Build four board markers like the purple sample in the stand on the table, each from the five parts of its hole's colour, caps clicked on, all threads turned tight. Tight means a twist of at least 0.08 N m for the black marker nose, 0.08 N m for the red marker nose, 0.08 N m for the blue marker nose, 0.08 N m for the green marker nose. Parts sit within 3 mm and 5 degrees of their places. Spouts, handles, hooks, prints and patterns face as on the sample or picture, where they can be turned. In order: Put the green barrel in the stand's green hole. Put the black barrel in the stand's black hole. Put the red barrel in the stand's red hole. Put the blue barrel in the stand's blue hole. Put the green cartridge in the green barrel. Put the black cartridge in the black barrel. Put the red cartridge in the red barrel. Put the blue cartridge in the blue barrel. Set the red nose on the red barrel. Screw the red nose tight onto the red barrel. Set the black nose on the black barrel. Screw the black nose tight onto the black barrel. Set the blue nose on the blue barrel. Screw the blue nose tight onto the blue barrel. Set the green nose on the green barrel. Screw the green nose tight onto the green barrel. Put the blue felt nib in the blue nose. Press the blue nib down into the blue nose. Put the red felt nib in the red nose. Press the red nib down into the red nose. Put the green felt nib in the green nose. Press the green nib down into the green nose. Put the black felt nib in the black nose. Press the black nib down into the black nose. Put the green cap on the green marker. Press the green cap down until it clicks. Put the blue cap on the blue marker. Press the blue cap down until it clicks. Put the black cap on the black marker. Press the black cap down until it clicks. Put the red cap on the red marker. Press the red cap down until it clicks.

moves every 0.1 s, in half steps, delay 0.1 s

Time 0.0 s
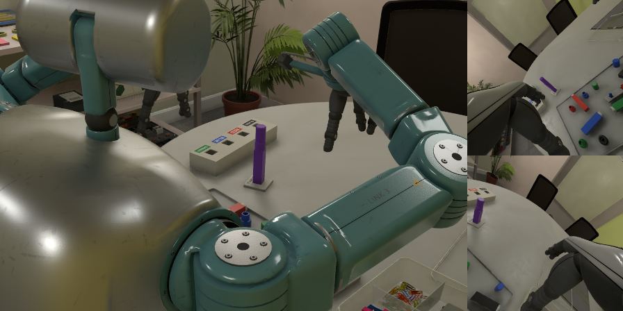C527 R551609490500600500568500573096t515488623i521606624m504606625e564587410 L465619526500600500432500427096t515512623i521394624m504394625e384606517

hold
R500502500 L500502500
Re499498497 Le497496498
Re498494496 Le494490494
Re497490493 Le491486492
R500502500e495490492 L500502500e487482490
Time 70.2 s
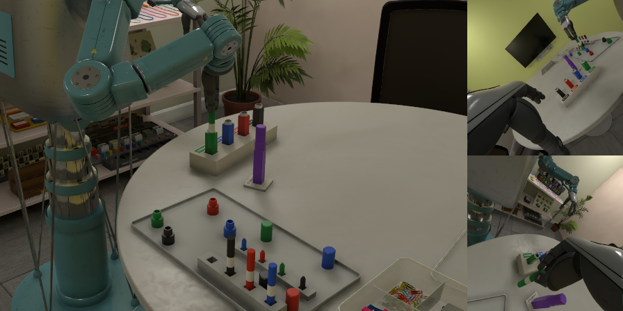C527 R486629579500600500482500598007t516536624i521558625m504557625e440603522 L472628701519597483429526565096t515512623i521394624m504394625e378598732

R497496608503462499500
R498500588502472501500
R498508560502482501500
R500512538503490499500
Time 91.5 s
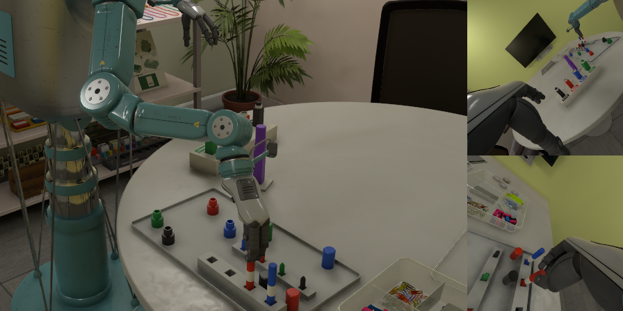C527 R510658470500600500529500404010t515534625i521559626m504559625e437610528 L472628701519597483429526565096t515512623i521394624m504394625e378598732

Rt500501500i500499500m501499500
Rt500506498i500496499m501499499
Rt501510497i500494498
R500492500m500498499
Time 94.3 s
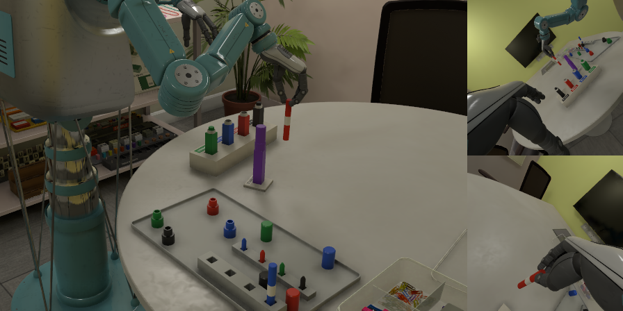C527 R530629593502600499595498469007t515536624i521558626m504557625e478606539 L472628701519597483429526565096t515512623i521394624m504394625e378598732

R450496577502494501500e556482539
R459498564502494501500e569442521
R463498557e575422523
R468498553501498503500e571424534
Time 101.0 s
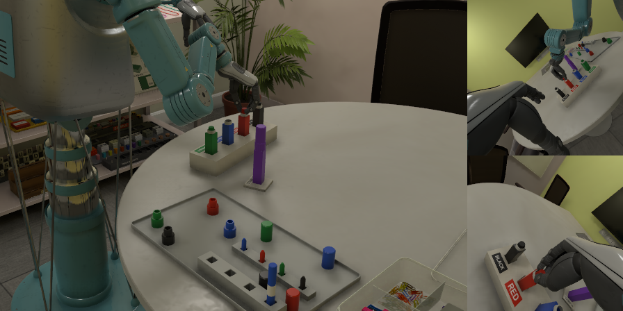C527 R507655635503600502597498477007t516535624i522557625m504557625e474626569 L472628701519597483429526565096t515512623i521394624m504394625e378598732

R500502500t500503499i500498499m500499499
R500500500t500499500i500501500m500501500
R500496500t500499500i500501500m500502500
R500482500t500498500i500502500m500502500
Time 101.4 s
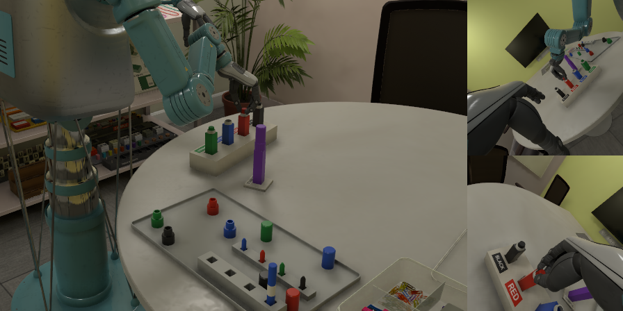C527 R507655635503600502597498477010t516534625i522559626m504559625e474626569 L472628701519597483429526565096t515512623i521394624m504394625e378598732

R498466499t500498500i500502500m500503500e493506512
R501448487t500495500i500506500m500506500e430540534
R505440465500504500500t500494500i500507500m500507500e381560556
R508450425499512502500e383546541
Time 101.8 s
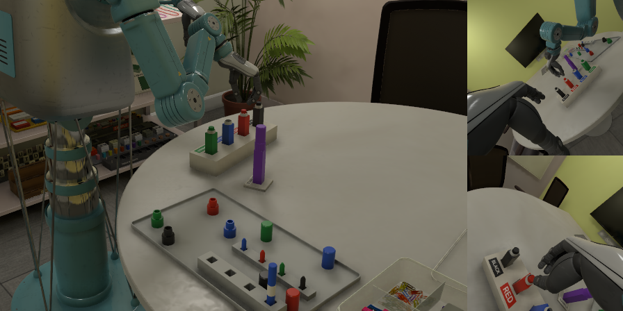C527 R508645632503600503597498477020t516529625i522564625m504564625e461633576 L472628701519597483429526565096t515512623i521394624m504394625e378598732

R515464392497516501500i499503500e425518496
R521474374498518499500e455504463
R525480370498518499500e464500459
R524484372497520501500
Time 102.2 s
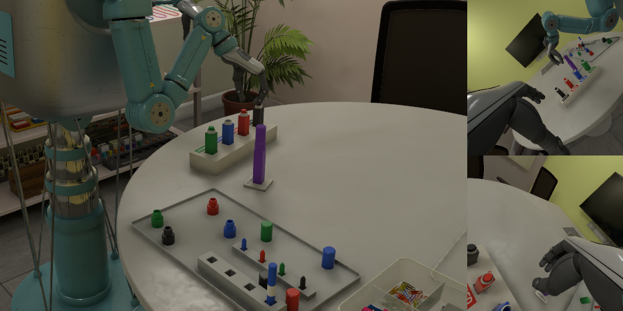C527 R512638604502600502593499463025t516527625i521567625m504567625e449635572 L472628701519597483429526565096t515512623i521394624m504394625e378598732

R523488374497522501500
R524490372498522499500
R523492371500524500500
R522494373499526502500
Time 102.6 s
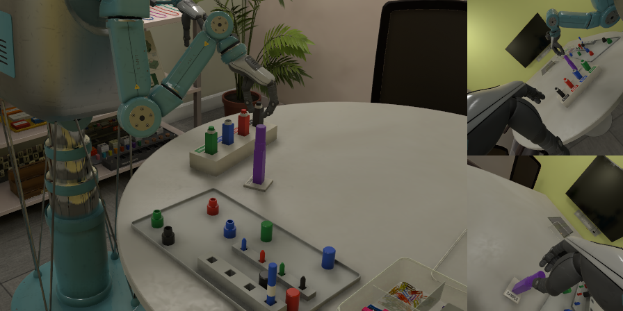C527 R517636580502600502587499450025t516527625i521567625m504567625e445633562 L472628701519597483429526565096t515512623i521394624m504394625e378598732

R519496373497526501500
R517498372498526499500e491480450
R513498372498526499500e492478448
R511498371497526501500e496482460
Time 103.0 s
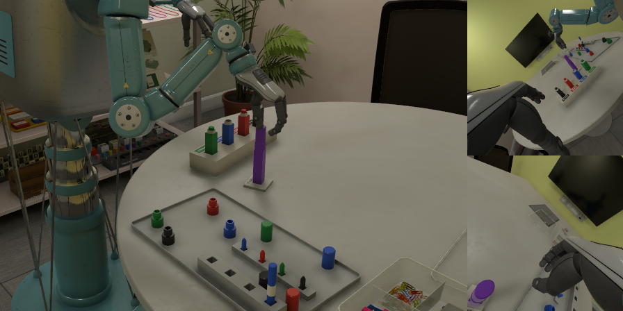C527 R520636552502600501576500434025t516527625i521567625m504567625e443630553 L472628701519597483429526565096t515512623i521394624m504394625e378598732

R508500371497526501500e500484469
R505502372498526499500e502484471
R503504373500526500500e503484472
R499506371499526502500
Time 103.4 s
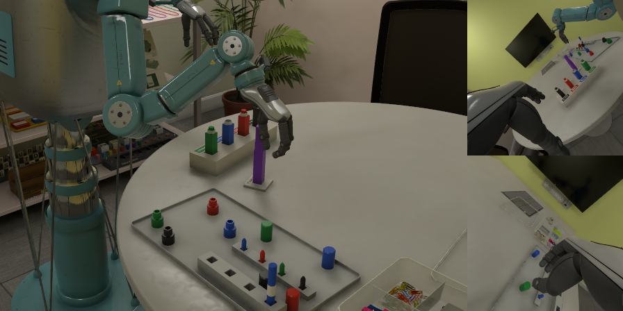C527 R521636521501600501560501420025t516527625i521567625m504567625e443626546 L472628701519597483429526565096t515512623i521394624m504394625e378598732

R497508371497524501500
R497510371497524501500
R496512373497524501500
R496514373497522501500
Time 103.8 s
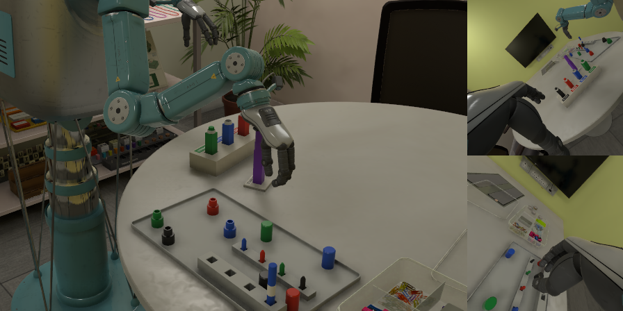C527 R520638497500600501547501412025t516527625i521567625m504567625e447621540 L472628701519597483429526565096t515512623i521394624m504394625e378598732

R494518372497520501500
R494524375497518501500
R496530380497516501500
R498538400497514501500
